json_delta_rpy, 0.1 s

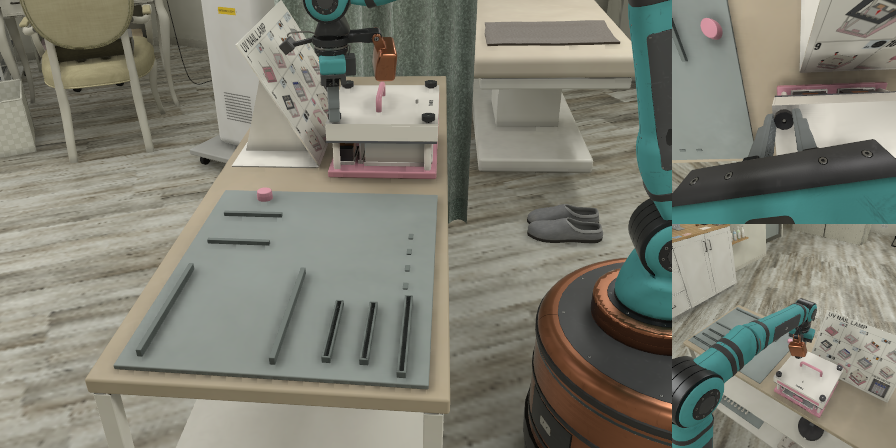R 679 268 137, 1 0 -100, 57 -82 0, 24. Camera -35 1363 610, 48 -73 -48, -85 -53 -5

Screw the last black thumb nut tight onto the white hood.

{"arm": {"position": {"x": -0.9, "y": -0.1, "z": -0.1}, "rotation": {"roll": 0.3, "pitch": 0.4, "yaw": 3.3}, "grip": 0.32}}
